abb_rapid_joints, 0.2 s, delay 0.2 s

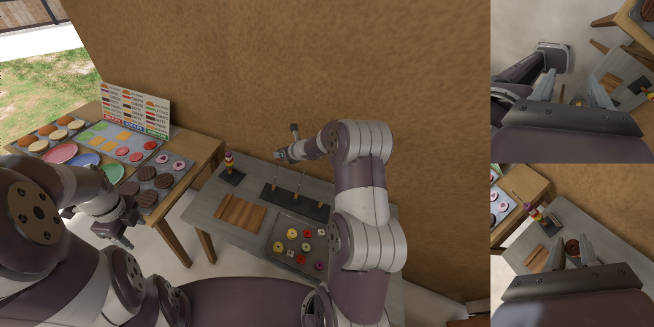R joints 3 35 11 95 97 20 62, 630 -143 319, 63 30 -71, 43 -90 0, 29. L joints 34 2 -14 147 0 44 -129, 246 311 382, 0 0 -100, 100 -9 0, 60. Torso joints 831. Base. Camera 23 1 907, 68 1 -73, 1 -100 0
T_ROB_R: MoveAbsJ [3.0,35.4,10.9,95.1,96.9,19.6,61.7], vmax, fine, tool0;
T_ROB_R: g_MoveTo 29.0;
T_ROB_L: MoveAbsJ [33.5,2.1,-13.8,147.5,0.0,44.4,-128.8], vmax, fine, tool0;
T_ROB_L: g_MoveTo 59.9;
Set_torso [831.1];
Set_base [0.0,0.0,0.0];

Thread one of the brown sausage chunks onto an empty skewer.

T_ROB_R: MoveAbsJ [2.9,38.1,14.6,91.1,102.7,20.2,55.2], vmax, fine, tool0;
T_ROB_R: g_MoveTo 25.0;
Set_base [0.0,-0.1,0.0];
